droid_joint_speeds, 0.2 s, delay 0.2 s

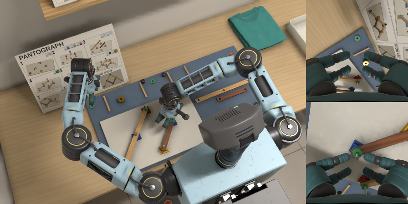R joints 95 11 -109 100 -88 71 148, 386 28 873, 0 0 -100, -51 86 0, 25, tips 19 -21 109, 19 20 109, -19 20 109, -19 -20 109. L joints 102 43 -110 70 -78 82 -6, 576 304 957, 0 0 -100, 86 -50 0, 25, tips 19 21 109, 19 -21 109, -19 -20 109, -19 20 109. Torso joints 689. Base. Camera -139 309 2242, 41 -16 -90, -39 -92 -1

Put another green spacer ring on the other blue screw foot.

[0.07, 0.14, 0.05, 0.19, 0.03, 0.06, -0.63, 0.78, 0.000, 0.000, 0.000, 0.000, 0.000, 0.000, 0.000, 0.000, 0.000, 0.000, 0.000, 0.000, 0.00, 0.00, 0.00, 0.00, 0.00, 0.00, 0.00, 0.77, 0.000, 0.000, 0.000, 0.000, 0.000, 0.000, 0.000, 0.000, 0.000, 0.000, 0.000, 0.000, 0.000, 0.000, 0.000, 0.00]
